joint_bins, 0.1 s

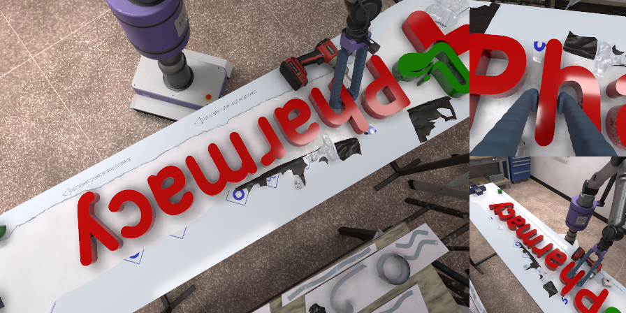R joints 6 43 97 -32 27 68, 868 -186 963, 26 -27 -93, -72 -69 0, 46. Torso joints 244. Camera 574 -728 2131, -5 17 -98, 96 27 0

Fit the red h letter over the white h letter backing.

128 125 127 132 131 124 62 128
